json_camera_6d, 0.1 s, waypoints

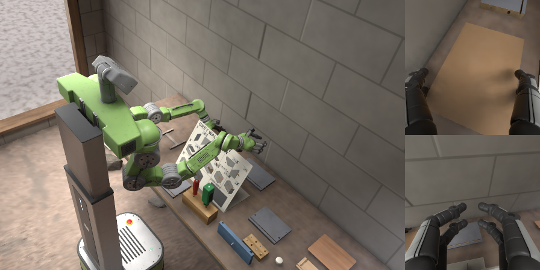R 282 40 1762, 74 5 67, 51 61 -60, 20, tips 18 -18 146, 18 18 147, -18 18 146, -18 -18 147. L 92 36 2234, 47 82 33, -50 55 -66, 126, tips 18 84 141, 18 -86 140, -18 -91 136, -18 92 136. Base. Camera 2340, 8 -73 -67
{"right": {"position": [0.282, 0.040, 1.762], "rotation": [0.438, -0.791, -0.427, 0.513, 0.610, -0.603], "gripper": 0.020, "thumb": [0.018, -0.018, 0.146], "index": [0.018, 0.018, 0.147], "middle": [-0.018, 0.018, 0.146], "ring": [-0.018, -0.018, 0.147]}, "left": {"position": [0.092, 0.036, 2.234], "rotation": [0.728, -0.145, -0.671, -0.502, 0.554, -0.664], "gripper": 0.126, "thumb": [0.018, 0.084, 0.141], "index": [0.018, -0.086, 0.140], "middle": [-0.018, -0.091, 0.136], "ring": [-0.018, 0.092, 0.136]}, "base": [0.000, 0.000, 0.000]}

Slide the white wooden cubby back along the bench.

{"right": {"position": [0.282, 0.040, 1.762], "rotation": [0.441, -0.791, -0.424, 0.510, 0.609, -0.607], "gripper": 0.020, "thumb": [0.018, -0.019, 0.147], "index": [0.018, 0.018, 0.147], "middle": [-0.018, 0.019, 0.147], "ring": [-0.018, -0.018, 0.147]}, "left": {"position": [0.092, 0.039, 2.236], "rotation": [0.729, -0.136, -0.671, -0.507, 0.550, -0.664], "gripper": 0.126, "thumb": [0.018, 0.083, 0.142], "index": [0.018, -0.084, 0.141], "middle": [-0.018, -0.084, 0.141], "ring": [-0.018, 0.097, 0.132]}, "base": [0.001, -0.001, 0.000]}
